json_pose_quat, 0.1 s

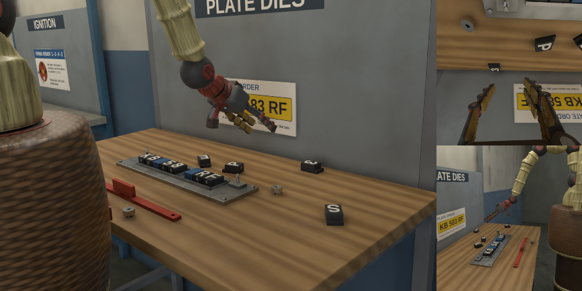R 659 259 161, 72 30 -63, -41 91 -4, 70. Base. Camera 131 -805 440, 34 90 -27, 93 -37 -6
{"arm": {"position": [0.659, 0.259, 0.161], "rotation": [0.426, -0.199, 0.880, 0.075], "gripper": 0.070}, "base": [0.000, 0.000, 0.000]}

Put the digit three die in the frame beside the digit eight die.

{"arm": {"position": [0.664, 0.257, 0.161], "rotation": [0.439, -0.181, 0.876, 0.083]}}
